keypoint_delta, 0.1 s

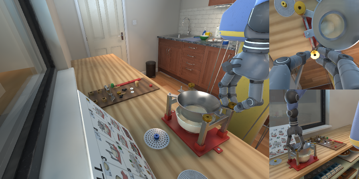R 326 279 360, 0 100 1, -8 -1 100, 15, tips 0 -20 176, 15 19 177, -15 15 177. Base. Camera 455, -3 49 87, 100 6 0

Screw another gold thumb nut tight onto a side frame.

R497501500488500515509500483t500510496i500491498m500496499 B500500500
